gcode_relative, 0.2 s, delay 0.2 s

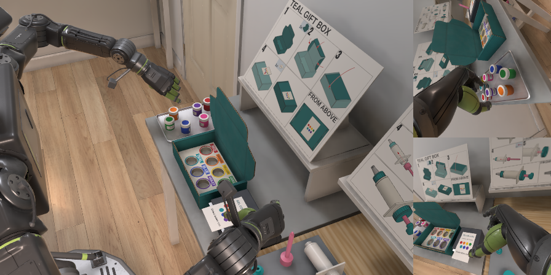R 510 -318 227, 5 74 -67, 100 -8 -1, 64, tips 15 -6 124, 16 101 125, 6 44 74, -10 40 66, -21 39 59. L 518 286 101, 54 20 -82, -35 94 0, 28, tips 15 -17 125, 15 -76 125, 6 -44 74, -10 -40 66, -21 -39 60. Base. Camera 227 -794 951, 26 68 -68, 93 -36 -1

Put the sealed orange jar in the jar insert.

T1 G91 G1 X0.0 Y0.0 Z0.0 A0.0 B0.0 C0.0 S63.6
T2 G91 G1 X-1.8 Y0.2 Z-20.1 A0.0 B0.0 C0.0 S27.9
